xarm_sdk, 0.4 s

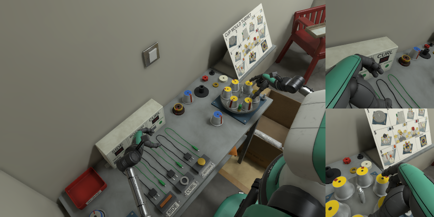R 353 -479 123, 53 30 -80, 54 -84 4, 72, tips 15 -12 123, 16 105 124, 6 44 74, -10 40 66, -22 39 60. L 555 71 163, -25 -66 -71, -94 35 0, 54, tips 15 -12 125, 24 -81 126, 7 -81 125, -10 -40 66, -22 -39 59. Base. Camera 145 384 1000, 45 -43 -78, -77 -63 -10
right.set_servo_cartesian([352.9, -479.4, 122.7, 177.1, -37.3, 34.8])
right.set_gripper_position(633)
right.move_thumb(15.2, -12.1, 123.1)
right.move_index(15.8, 105.3, 123.7)
right.move_middle(5.9, 43.6, 74.2)
right.move_ring(-9.9, 40.1, 65.9)
right.move_little(-21.5, 38.9, 59.8)
left.set_servo_cartesian([554.7, 70.6, 162.8, -179.9, -44.8, -110.8])
left.set_gripper_position(481)
left.move_thumb(15.0, -11.8, 124.6)
left.move_index(23.7, -80.8, 125.6)
left.move_middle(6.7, -81.4, 125.0)
left.move_ring(-10.0, -40.2, 65.7)
left.move_little(-21.6, -39.4, 59.3)
base.move(0.0, 0.0, 0.0)

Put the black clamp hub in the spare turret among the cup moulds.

right.set_servo_cartesian([360.0, -476.6, 140.6, 177.2, -36.8, 34.7])
right.set_gripper_position(424)
right.move_thumb(15.2, 4.7, 124.5)
right.move_index(15.0, 86.4, 125.9)
right.move_middle(5.8, 43.7, 73.9)
right.move_ring(-10.0, 40.0, 65.8)
right.move_little(-21.3, 38.8, 60.0)
left.set_servo_cartesian([554.8, 70.6, 162.7, -180.0, -44.7, -110.8])
left.move_thumb(15.0, -11.1, 124.6)
left.move_index(23.6, -80.9, 125.6)
left.move_ring(-10.1, -40.3, 65.8)
left.move_little(-21.2, -39.7, 58.4)
base.move(0.0, 0.1, 0.0)
